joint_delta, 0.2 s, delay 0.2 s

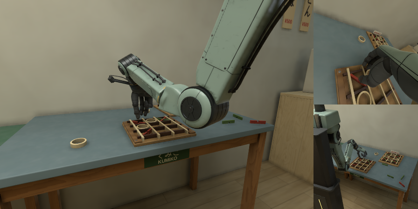R joints -11 15 98 -33 -94 55, 634 8 62, 0 0 -100, 61 -79 0, 35, tips 20 30 149, 31 84 150, 8 83 150, -13 49 79. Torso joints 676. Base. Camera -47 322 278, 84 -50 -22, -51 -86 0

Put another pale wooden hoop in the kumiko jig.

R570561436562574376531t500484500i500515500m500516500r500500500 B500500500
